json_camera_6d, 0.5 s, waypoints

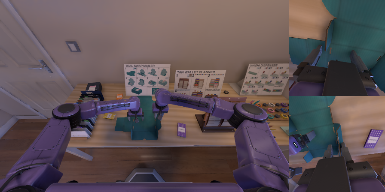R 97 140 674, -1 66 75, 100 0 2, 30. L -67 185 776, 0 67 74, 100 -1 1, 93. Base. Head 0 48. Camera 713, 0 -67 -74
{"right": {"position": [0.097, 0.140, 0.674], "rotation": [-0.012, -0.748, 0.664, 1.000, -0.001, 0.017], "gripper": 0.030}, "left": {"position": [-0.067, 0.185, 0.776], "rotation": [-0.012, -0.743, 0.670, 1.000, -0.009, 0.009], "gripper": 0.093}, "base": [0.000, 0.000, 0.000], "head": [0.000, 0.836]}

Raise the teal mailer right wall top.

{"right": {"position": [0.100, 0.164, 0.605], "rotation": [-0.521, -0.636, 0.569, 0.854, -0.378, 0.358], "gripper": 0.070}, "left": {"position": [-0.066, 0.190, 0.782], "rotation": [-0.013, -0.741, 0.671, 1.000, -0.009, 0.009], "gripper": 0.094}, "base": [0.000, 0.000, 0.000], "head": [-0.001, 0.835]}
